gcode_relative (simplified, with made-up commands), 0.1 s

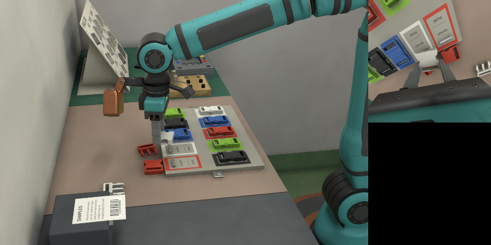R 606 -105 65, 0 0 -100, 32 95 0, 46. Camera 756 857 614, -20 -86 -47, -97 23 -1

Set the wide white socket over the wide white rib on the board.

G91 G1 X-5.5 Y-1.2 Z-5.8 A0.0 B-0.1 C2.6 S37.3
